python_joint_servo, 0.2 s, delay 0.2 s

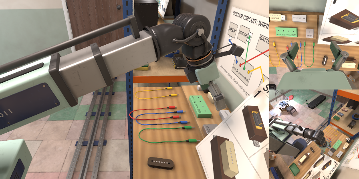R joints 81 105 68 96 -5 -80 12, 133 -695 192, -3 -44 -90, -100 7 0, 96. Torso joints 642. Base. Camera -289 -400 510, 84 -12 -53, -15 -99 -1
arm.servo_j([1.422, 1.838, 0.068, 0.096, -0.094, -1.394, 0.210])
arm.gripper.move(0.096)
torso.move(0.642)
base.move(0.000, 0.000, 0.000)

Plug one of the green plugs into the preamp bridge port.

arm.servo_j([1.422, 1.837, 0.068, 0.096, -0.092, -1.394, 0.209])
base.move(-0.056, 0.009, 0.100)
